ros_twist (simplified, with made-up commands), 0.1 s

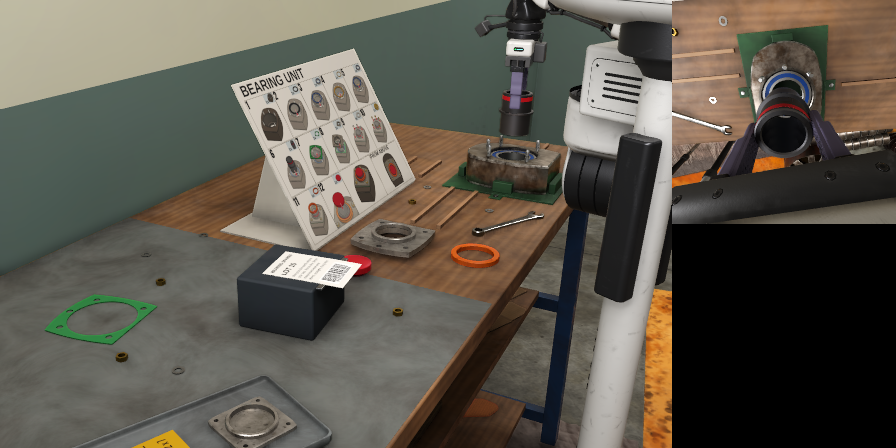R 678 -361 1030, 0 0 -100, 51 -86 0, 58. Base. Camera -245 845 1360, 72 -58 -38, -63 -78 0

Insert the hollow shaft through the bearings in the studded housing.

twist: {linear: {x: 0.005, y: -0.008, z: -0.001}, angular: {x: 0.00, y: 0.00, z: 0.00}}
gripper: {position: 0.048}
cmd_vel: {linear: {x: 0.000, y: 0.000}, angular: {z: 0.00}}
